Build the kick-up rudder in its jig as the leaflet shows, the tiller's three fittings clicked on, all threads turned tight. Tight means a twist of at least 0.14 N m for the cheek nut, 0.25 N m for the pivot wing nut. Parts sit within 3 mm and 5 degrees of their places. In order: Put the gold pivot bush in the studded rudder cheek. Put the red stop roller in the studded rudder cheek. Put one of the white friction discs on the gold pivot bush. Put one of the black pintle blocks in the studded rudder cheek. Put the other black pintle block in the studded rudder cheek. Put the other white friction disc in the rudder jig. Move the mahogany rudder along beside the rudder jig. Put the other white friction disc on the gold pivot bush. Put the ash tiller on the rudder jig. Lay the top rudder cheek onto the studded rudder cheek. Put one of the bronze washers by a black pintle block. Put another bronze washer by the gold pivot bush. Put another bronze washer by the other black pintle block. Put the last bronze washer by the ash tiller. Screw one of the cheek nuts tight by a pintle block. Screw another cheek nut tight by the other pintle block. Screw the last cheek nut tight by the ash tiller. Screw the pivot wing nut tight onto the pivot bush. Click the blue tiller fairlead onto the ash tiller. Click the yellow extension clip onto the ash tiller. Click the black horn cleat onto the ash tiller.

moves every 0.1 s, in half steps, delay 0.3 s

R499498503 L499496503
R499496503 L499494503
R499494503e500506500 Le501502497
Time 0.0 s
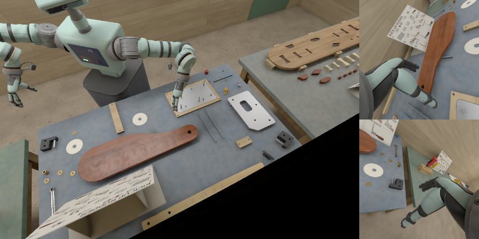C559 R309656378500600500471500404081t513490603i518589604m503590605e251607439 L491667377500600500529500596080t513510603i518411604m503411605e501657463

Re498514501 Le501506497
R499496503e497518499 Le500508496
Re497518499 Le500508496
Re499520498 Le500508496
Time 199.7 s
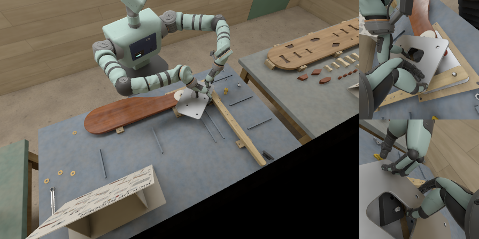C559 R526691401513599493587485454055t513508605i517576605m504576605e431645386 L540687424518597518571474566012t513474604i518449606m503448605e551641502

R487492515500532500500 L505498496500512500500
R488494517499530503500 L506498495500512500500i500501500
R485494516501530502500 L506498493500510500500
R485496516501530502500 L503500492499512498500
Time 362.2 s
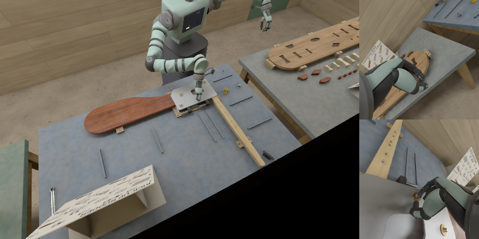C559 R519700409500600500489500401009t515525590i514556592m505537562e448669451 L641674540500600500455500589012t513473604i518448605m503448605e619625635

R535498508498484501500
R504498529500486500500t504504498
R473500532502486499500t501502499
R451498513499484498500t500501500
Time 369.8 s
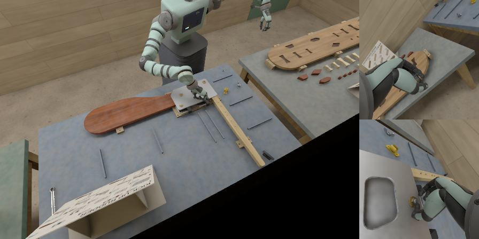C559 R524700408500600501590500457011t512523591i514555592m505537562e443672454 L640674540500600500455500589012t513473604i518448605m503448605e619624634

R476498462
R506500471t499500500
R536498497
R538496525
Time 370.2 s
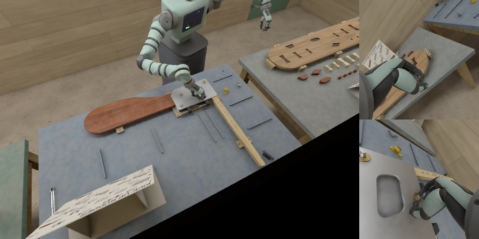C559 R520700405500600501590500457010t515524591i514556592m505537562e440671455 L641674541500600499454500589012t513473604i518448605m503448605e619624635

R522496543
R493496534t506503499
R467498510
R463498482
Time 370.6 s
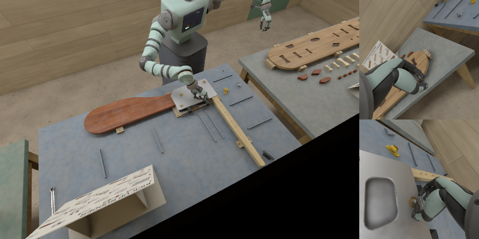C559 R525700408500600501590500457011t512522591i514555592m505537562e443672454 L640674540500600500455500589012t513473604i518448605m503448605e619624634

R476498462
R506498471t499500500
R536498497
R538496525
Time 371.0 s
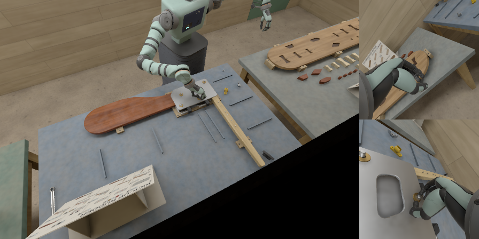C559 R520700405500600501590500457009t515524590i514556592m505537562e440671455 L641674541500600499454500589012t513473604i518448605m503448605e619624635

R522496543t501501500
R493498534
R467498509t504504499
R462496480t501501500
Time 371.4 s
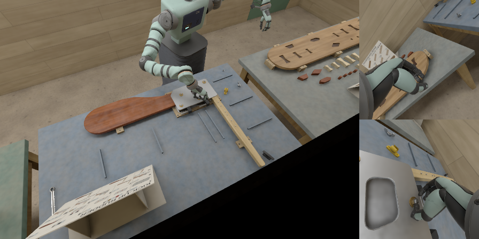C559 R525700408500600501590500457012t512521592i514555592m505537562e442672454 L640674540500600500455500589012t513473604i518448605m503448605e619624634

R473498464
R489498472
R509496491
R515496509
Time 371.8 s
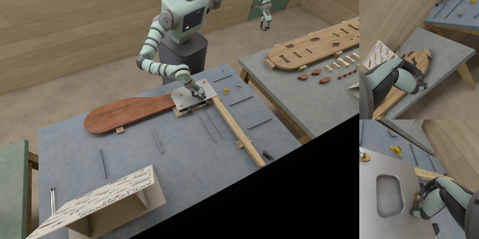C559 R519700405500600501590500457009t515524591i514556592m505537562e439671455 L641674540500600500454500589012t513473604i518448605m503448605e619624635

R512496517
hold
R500498504
hold
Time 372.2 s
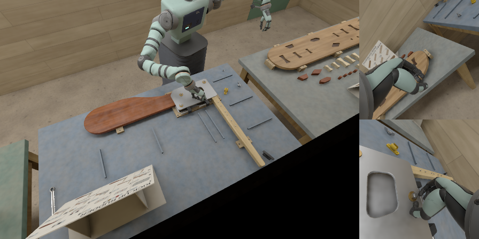C559 R522700405500600501590500457009t515524591i514555592m505537562e441671454 L641674540500600500455500589012t513473604i518448605m503448605e619624634

hold
hold
R502496504500480500500
R505496506498462501500
R507496506498456501500
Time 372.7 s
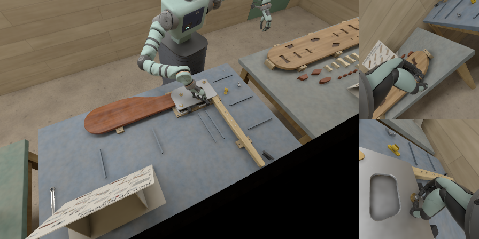C559 R522701405500600501590500457009t515524591i514555592m505537562e441671454 L641674540500600500455500589012t513473604i518448605m503448605e619624634

R506496504499458498500
R503496503499474498500
R501496502500492500500t500500499
R499496503
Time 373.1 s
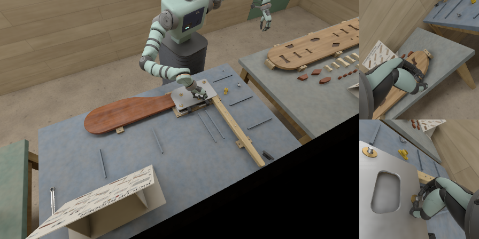C559 R523700406500600500599500483009t515524591i514555592m505537562e445672453 L641674540500600500455500589012t513473604i518448605m503448605e619624634

Rt499501499
Rt499500500i500497500
Ri501495500
Ri501495500
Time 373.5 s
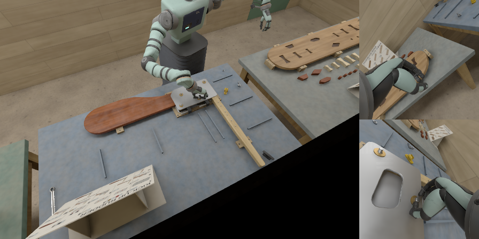C559 R523700406500600500600500490010t514523590i514555592m505537562e446672453 L641674540500600500455500589012t513473604i518448605m503448605e619624634

Ri501495500
Ri500495500
Ri500495500
Ri500495500
Rt500501499i500498499
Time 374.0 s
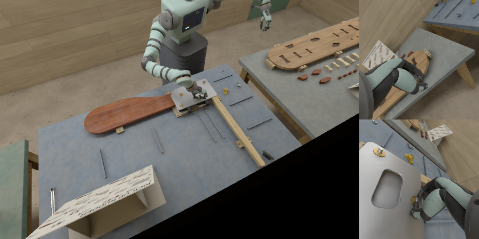C559 R523700406500600500600500490007t514523591i515549592m505537562e446672453 L641674540500600500455500589012t513473604i518448605m503448605e619624634

Rt501508497i501494496m500500499
Rt502514494i503489492m500500497
Rt502518492i503485489
Rt502517491m500500497
Rt502518491i504483488m500500497
Rt502518490
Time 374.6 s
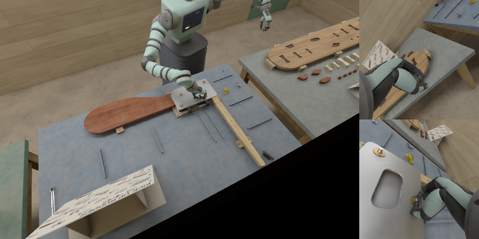C559 R523700406500600500600500490004t514525590i515546592m505537560e446672453 L641674540500600500455500589012t513473604i518448605m503448605e619624634

Rm500500497
hold
hold
Ri504483487m500500498
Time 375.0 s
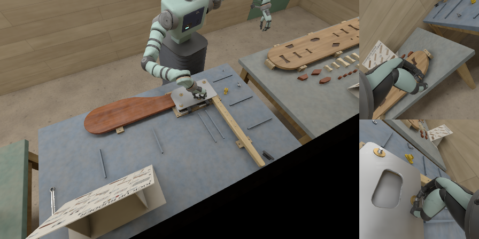C559 R523700406500600500600500490004t514526591i516546592m505537556e446672453 L641674540500600500455500589012t513473604i518448605m503448605e619624634

R501500502500502500500
R501500502500512500500
R498500501500522500500m500501498
R498500501500530500500e489506505
R498500501500538500500
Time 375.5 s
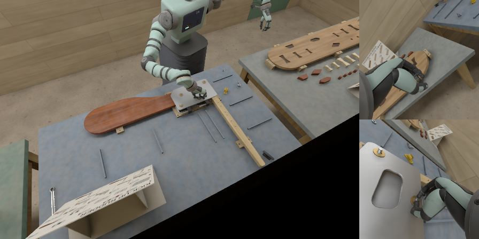C559 R523700406500600500599500486003t514526591i516546592m505537554e445672453 L641674540500600500455500589012t513473604i518448605m503448605e619624634

R497500499500540500500
R497500499500540500500
R498500501500540500500
R498500501500540500500
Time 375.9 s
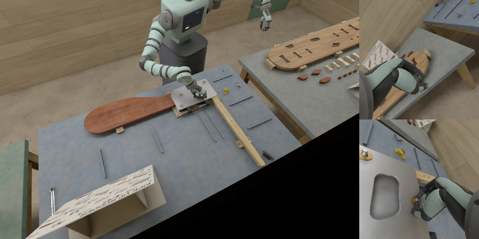C559 R523700406500600500590500457004t513526591i516546592m505538552e442671454 L641674540500600500455500589012t513473604i518448605m503448605e619625634

R497500499500540500500
R497500499500542500500
R496500502498542501500
R498500501498538501500
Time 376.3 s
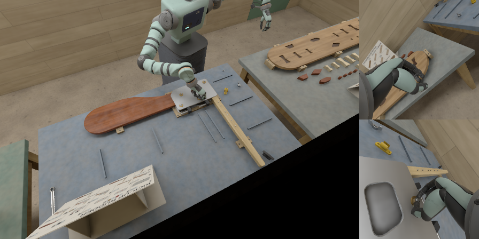C559 R523700406500600500576500435004t513526591i516546592m505538552e441670454 L641674540500600500455500589012t513473604i518448605m503448605e619625634

R497500499500530500500
R497500499500522500500
R498500501500512500500
hold
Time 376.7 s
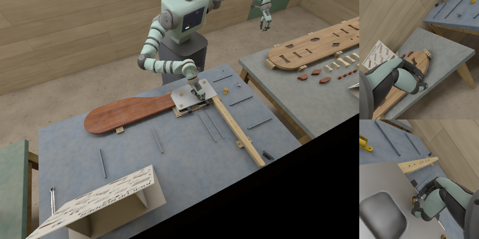C559 R523700406500600500554500416004t512526591i516546593m505538552e442669453 L641674540500600500455500589012t513473604i518448605m503448605e619625634

R497500499500502500500
hold
R498500501500498500500t504514493i503486491
R498500501500486500500t502505498i501495497
R498500501500474500500t500499500i500501500
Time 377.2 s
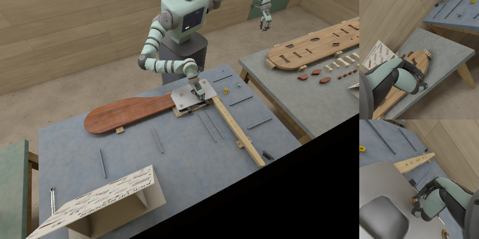C559 R523700406500600500551500414004t512526591i516547593m505538552e442669453 L641674540500600500455500589012t513473604i518448605m503448605e619625634

R498498501500480500500t500498500
R498498501500490500500t499497500i500502500
R494498501500480500500t499497500i499503500
R490498502500468500500t499495500i499507499m500500502
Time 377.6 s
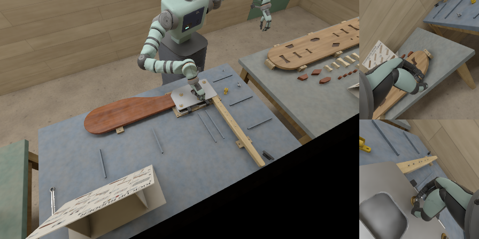C559 R523700406500600500561500421005t513525591i516547593m505538552e441669453 L641674540500600500455500589012t513473604i518448605m503448605e619625634

R490496502500476500500t501498500m500499505
Rt502501500i500505499
R498498501500498500500t503504500m500500505
Rm500500505
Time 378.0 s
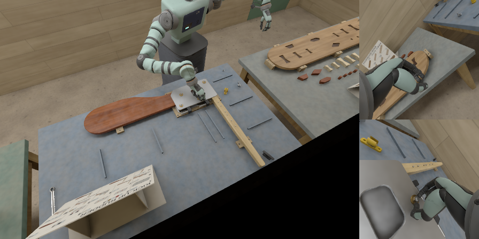C559 R522700406500600500573500432012t512521591i515552592m505538553e439669454 L641674540500600500455500589012t513473604i518448605m503448605e619624634

Ri500499500
Rm500499503
Ri500499500
Rm500500501
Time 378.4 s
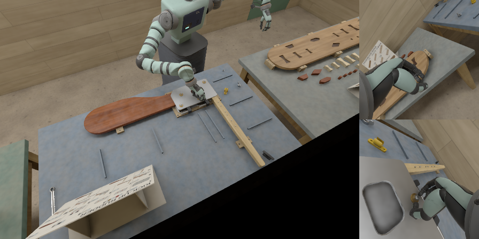C559 R521700406500600500575500434010t515524591i515555592m505537561e439669454 L641674540500600500455500589012t513473604i518448605m503448605e619624634

R499496503500502500500t500502499i500497500
R504496500499512498500t500504499i500495500
R508498499499520498500
R506498499498514501500t500503500i501495500
R503498501t500499500i501495500
